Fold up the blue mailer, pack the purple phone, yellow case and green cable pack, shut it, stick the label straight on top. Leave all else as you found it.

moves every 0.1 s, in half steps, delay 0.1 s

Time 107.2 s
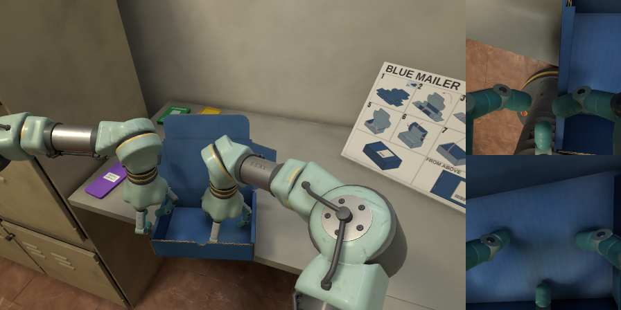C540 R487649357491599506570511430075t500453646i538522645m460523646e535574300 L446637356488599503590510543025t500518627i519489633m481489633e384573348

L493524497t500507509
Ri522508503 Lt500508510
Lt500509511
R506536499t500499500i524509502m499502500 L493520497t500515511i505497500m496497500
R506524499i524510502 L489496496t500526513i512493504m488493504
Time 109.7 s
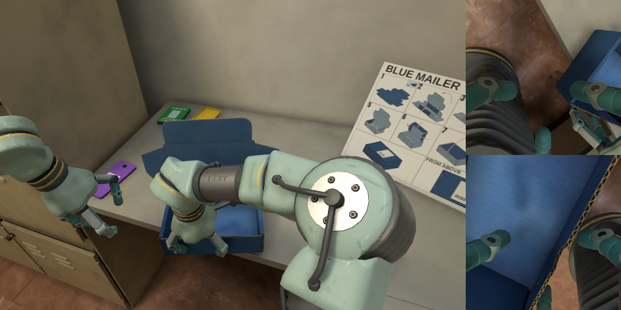C540 R477641345503598521488521403077t500454646i541523647m460524647e528557293 L430619344527595515538475589060t500538640i533481640m467481640e346578338

R510498567500522500500
R508498568502520500500
R508496568502520500500
R507496564502520500500
R506496558502520500500
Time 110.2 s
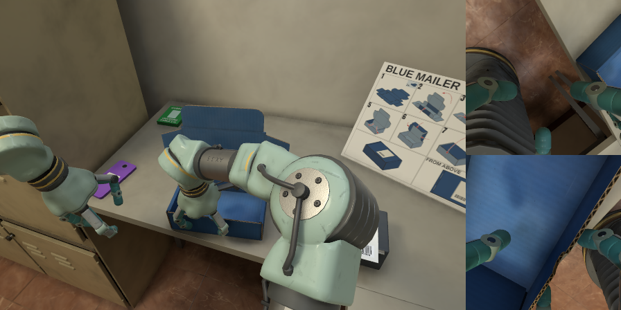C540 R479641361506598520472521406077t500454646i541523647m460523647e521562300 L430619344527595515538475589060t500538640i533481640m467481640e346578338

R500488526
R493476493
R490444471
R491416469
R495408477
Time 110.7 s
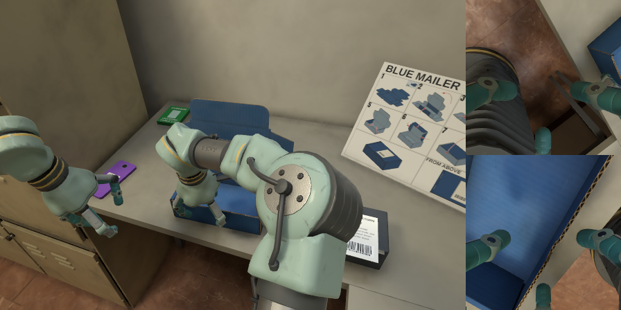C540 R478634362507598520467522408077t500454646i541523647m460523647e519559299 L430619344527595515538475589060t500538640i533481640m467481640e346578338

R496420484
R499448490
hold
hold
hold
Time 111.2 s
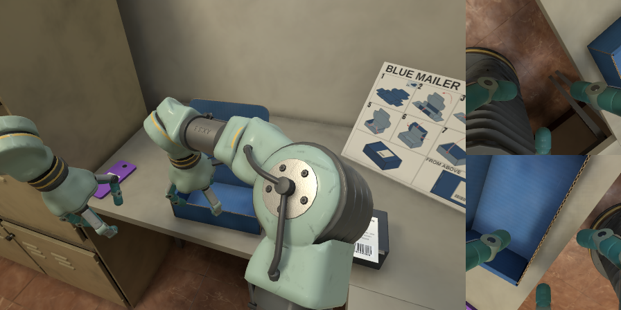C540 R478624361507598520467521408077t500454646i541523647m460523647e518554295 L430620344527595515538475589060t500538640i533481640m467481640e346578338

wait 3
R503498495 L499496494
L499496492
hold
R503498495
hold
hold
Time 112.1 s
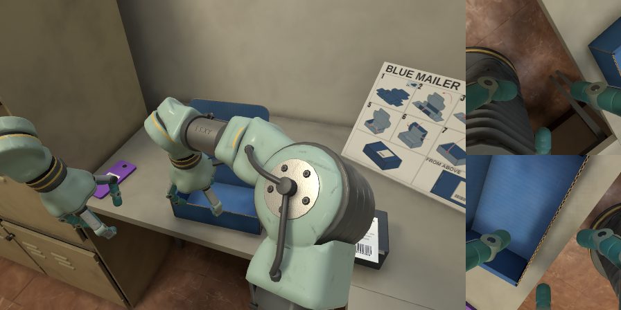C540 R478624360507598520467521408077t500454646i541523647m460523647e518553295 L430619343527595515538475589060t500538640i533481640m467481640e346578338

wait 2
Lt500506503i505497503m495497503
Lt500520508i517490508m483490508
Lt500532508i530483508m470483508
Lt500532503i530483503m470483503
Li521488499m479488499
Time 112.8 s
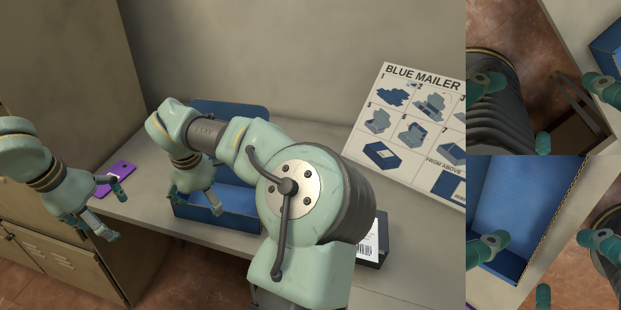C540 R478624360507598520467521408077t500454646i541523647m460523647e519553295 L430619343527595515538475589100t500559648i550471648m450471648e346578338

Lt500511499
Lt500507499m496498499
hold
Lt500501499
L500498502500496500500t500494500i497502500m503502500
